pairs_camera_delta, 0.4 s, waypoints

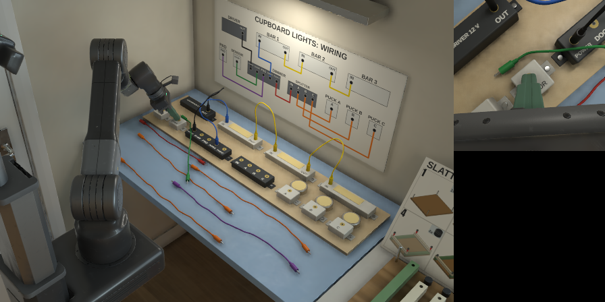R -192 -130 2085, 48 64 59, 15 61 -78, 0. Camera 1233, 1 -79 -61

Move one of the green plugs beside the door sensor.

position x=-1 y=+1 z=+1 rotation rx=+0.0 ry=+0.0 rz=+0.0 grip=+22
